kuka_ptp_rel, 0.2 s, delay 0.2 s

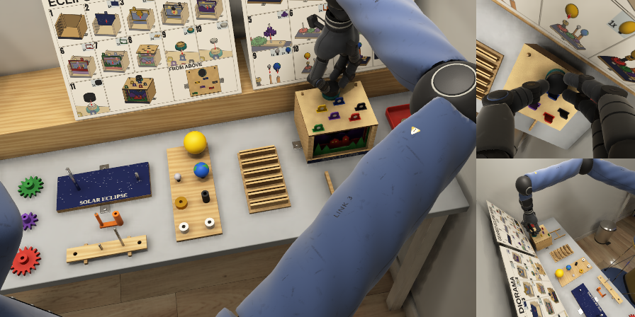R joints 105 21 -107 71 -84 17 165, 931 -139 153, 0 1 -100, 90 -44 0, 21, tips 0 -22 175, 15 22 177, -15 22 178. Torso joints 553. Base. Camera 52 -385 1096, 50 30 -81, 44 -90 -6

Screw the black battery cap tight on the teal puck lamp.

PTP_REL {A1 1.48, A2 -0.49, A3 -2.50, A4 0.31, A5 1.16, A6 1.81, A7 -5.74}
GRIP(21.7)
SET_thumb({thumb_x 0.0, thumb_y -3.7, thumb_z 1.2})
SET_index({index_x 0.0, index_y 1.8, index_z 0.3})
SET_middle({middle_x 0.0, middle_y 1.6, middle_z 0.4})
SET_torso({t1 1.2})
